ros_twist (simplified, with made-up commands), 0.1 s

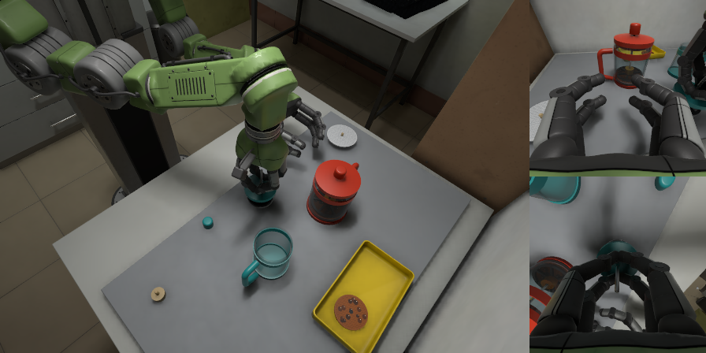R 578 2 76, 1 0 -100, -95 -31 -1, 0, tips 18 -3 145, 18 6 145, -18 7 145, -18 -2 145. L 581 151 86, 95 -21 -24, -21 -98 0, 36, tips 18 26 146, 18 -26 146, -18 -25 146, -18 26 146. Base. Camera 825 -265 600, -39 44 -81, 71 70 4

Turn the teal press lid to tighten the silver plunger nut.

right_twist: {linear: {x: 0.003, y: 0.000, z: -0.003}, angular: {x: -0.01, y: -0.01, z: -2.22}}
right_gripper: {position: 0.000}
right_thumb: {thumb_x: 0.000, thumb_y: 0.000, thumb_z: 0.000}
right_index: {index_x: 0.000, index_y: 0.000, index_z: 0.000}
right_middle: {middle_x: 0.000, middle_y: 0.000, middle_z: 0.000}
right_ring: {ring_x: 0.000, ring_y: 0.000, ring_z: 0.000}
left_twist: {linear: {x: 0.000, y: 0.000, z: 0.000}, angular: {x: 0.00, y: 0.00, z: 0.00}}
left_gripper: {position: 0.036}
left_thumb: {thumb_x: 0.000, thumb_y: 0.000, thumb_z: 0.000}
left_index: {index_x: 0.000, index_y: 0.000, index_z: 0.000}
left_middle: {middle_x: 0.000, middle_y: 0.000, middle_z: 0.000}
left_ring: {ring_x: 0.000, ring_y: 0.000, ring_z: 0.000}
cmd_vel: {linear: {x: 0.000, y: 0.000}, angular: {z: 0.00}}
